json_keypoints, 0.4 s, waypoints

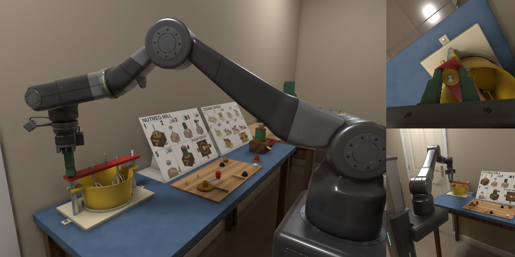R 734 280 162, 0 0 -100, 87 -48 0, 25. Base. Camera 33 582 434, 60 -77 -21, -79 -61 0
{"arm": {"points": [734.3, 280.4, 282.0, 714.2, 291.2, 162.1, 753.4, 269.5, 161.9]}, "base": [0.0, 0.0, 0.000]}

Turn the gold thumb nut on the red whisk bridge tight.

{"arm": {"points": [734.5, 279.3, 281.9, 713.8, 301.3, 162.0, 754.2, 257.3, 161.8]}}
